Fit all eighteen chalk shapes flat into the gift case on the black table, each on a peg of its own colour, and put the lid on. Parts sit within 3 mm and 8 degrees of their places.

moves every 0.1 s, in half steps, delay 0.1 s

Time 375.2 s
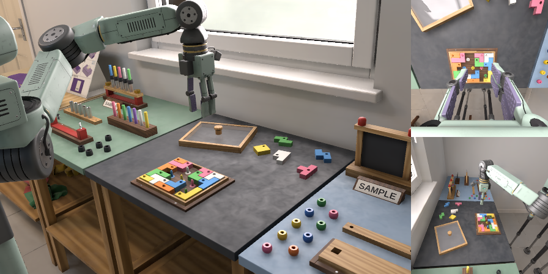C524 R490592514500600500570500429049e402548524

B509479499
B512473499
B514469499
B515465500
B517462499
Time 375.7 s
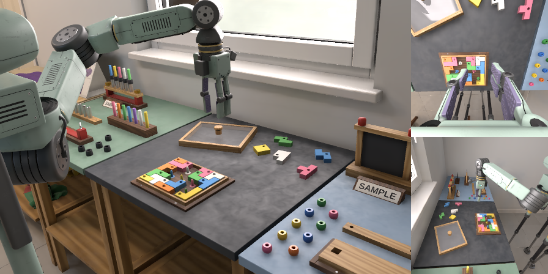C524 R503592509500600500570500429049e416548519

B518459499
B519457499
B519456499
B520455499
B519457499
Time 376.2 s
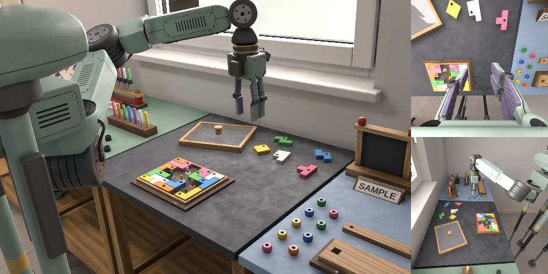C524 R523592501500600500570500429049e435548512

B519458499
B517461499
B516464499
B514468499
B513471499
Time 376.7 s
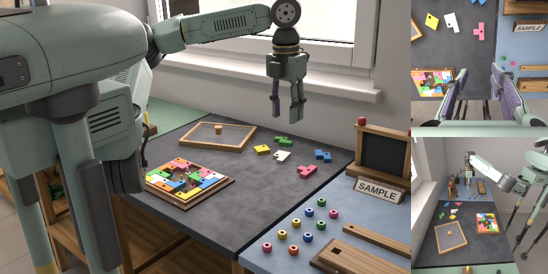C524 R545592492500600500570500428049e457548504

B510477500
B507483500
B505489500
hold
hold
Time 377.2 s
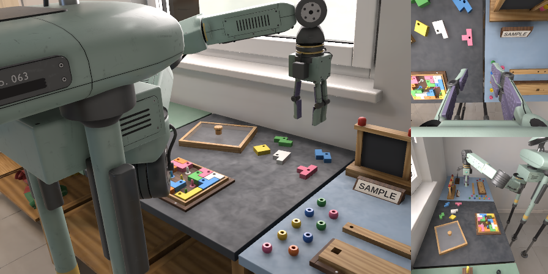C524 R556592487500600500570500428049e468548499

hold
hold
hold
hold
hold
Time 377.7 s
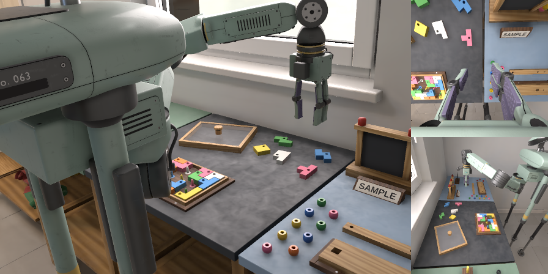C524 R556592488500600500570500428049e468548499

R496510515500498500505
R492522532500494500500
R490538554500492500500
R489548571500490500500
R490552582500488500500
R495552589500486500500
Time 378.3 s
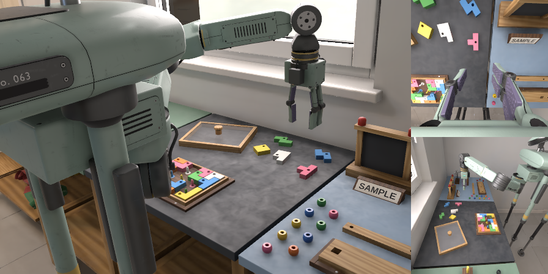C524 R555599497500600500573500432054e465552501

R500550590500486500500
R504550593500486500500
R506548592503488500500
R507548593503488500500
R509548594503486500500
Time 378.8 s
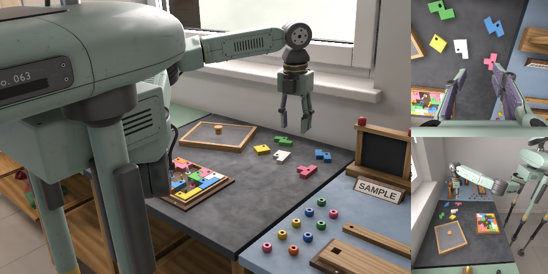C524 R554612521500600499581500441054e466560504

R507548596501486498500
R507548593501486498500
R506546592503488500500
R509546587503488500500
R509544582503488500500
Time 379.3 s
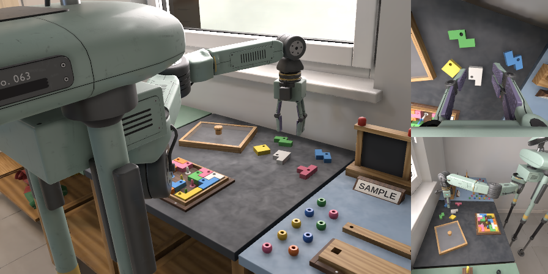C524 R555625545500600499587500451054e474568505

R506540559501492498500
R500500500500500500500
hold
hold
hold
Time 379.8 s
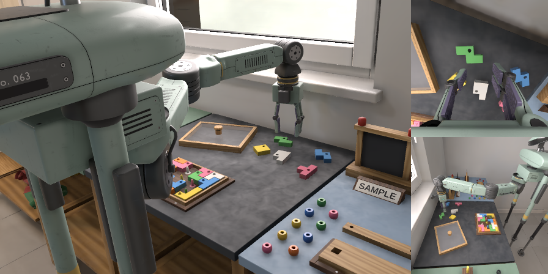C524 R555629553500600499589500455054e479572505

hold
R500500500500494500500
R498502506500462500500
R496504512499428502500
R498506519499410502500
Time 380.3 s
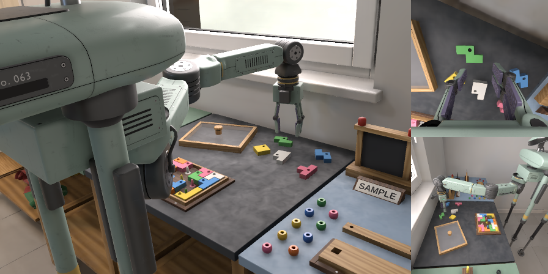C524 R555629553500600499593500464054e479572505

R501506521502406501500
R500506523502404501500
R499506520502406501500
R499508520500406500500
R498510519500408500500
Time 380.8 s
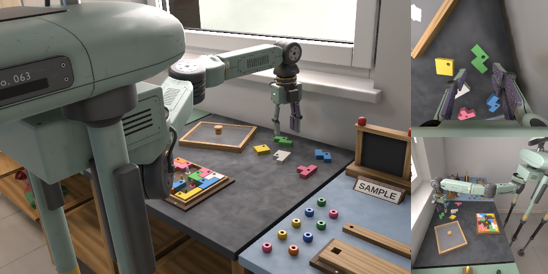C524 R555631558500600499590501544053e483572504

R498512519502416501500
R500514513502430501500
R499516507500458500500
R499516502500482500500
R500512500
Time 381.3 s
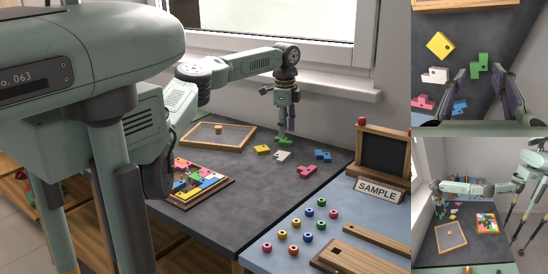C524 R555634562500600500544501590054e486574504

R500508500
hold
R500502500
hold
hold
R494504501
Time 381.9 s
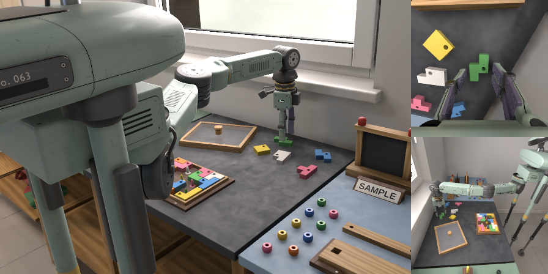C524 R555636562499600500542501591054e486574504

R490510502501502498500
R490516502
R497518500
R500514500
R500506500500500500485
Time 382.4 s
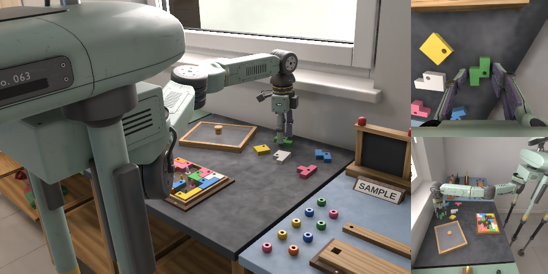C524 R553640562500600500543500590054e483576505

hold
R500500500
hold
hold
hold
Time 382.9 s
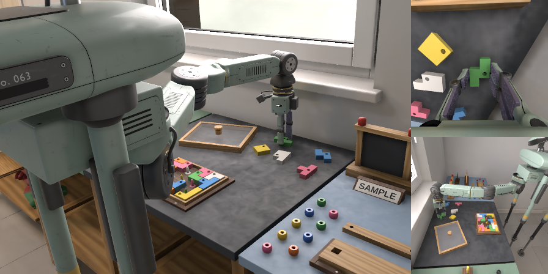C524 R553640562500600500543500590043e483576505

R500498500500500500495
R500480500500502500500
R495460496500506500500
R477446481500524500500
R453448459500542500500
R431466442500554500500
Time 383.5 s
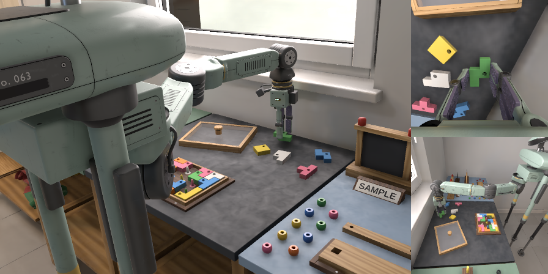C524 R552633561500600501550500587042e480572505

R418486429497556500500
R415498424496556502500
R414500422496558502500
R412500424497558500500
R409502422497558500500
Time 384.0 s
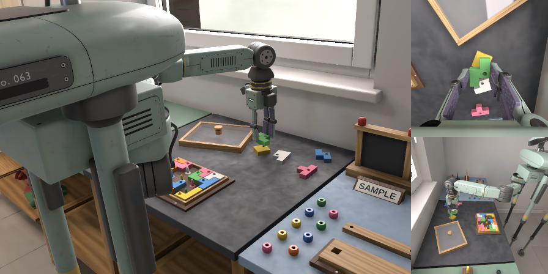C524 R532628543500600501584499554042e450565504

R411500423499558502500e395502471
R414500425499558502500
R414500422497558500500
R414500422497558500500
R412502424499558502500
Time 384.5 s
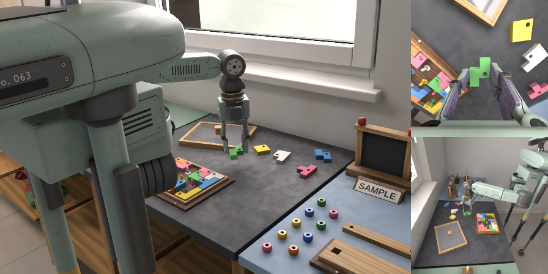C524 R510628524501600501600499505042e423564496

R412502424499558502500
R411500423497558500500
R412500421497558500500
R417502425499556502500e421528429
R422504432499552502500
